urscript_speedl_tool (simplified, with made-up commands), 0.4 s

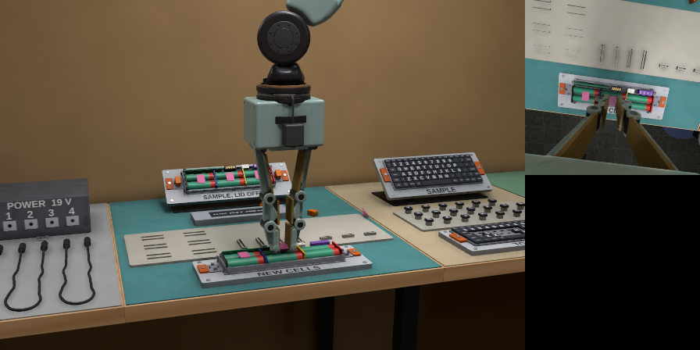R 35 360 1020, 0 100 0, 96 0 28, 17. Base. Camera 421, 0 24 97, 100 0 0

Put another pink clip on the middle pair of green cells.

speedl(in_tool([0.000, 0.000, 0.014, 0.00, 0.00, 0.00]), a=5)
rq_move(208)
set_base([0.000, 0.000, 0.000])
